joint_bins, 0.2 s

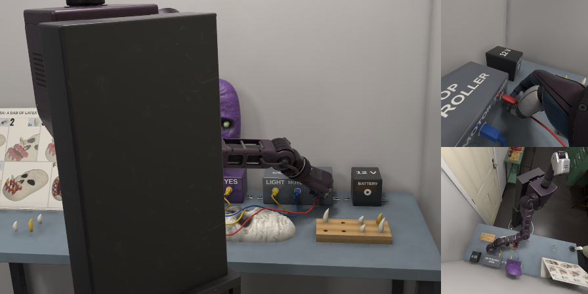R joints 35 12 113 85 -20 -37 24, 157 -641 847, 38 -38 -84, -70 -71 0, 6, tips 10 26 104, 13 52 106, 6 38 53, -8 36 47, -18 35 43. Torso joints 786. Base. Camera -813 349 1390, 79 -55 -28, -58 -81 -5

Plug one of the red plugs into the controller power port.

125 123 129 133 134 127 127 24 128 128 128 128 128 128 128 128 130 128 128 129 128 128 129 128 128 128 128
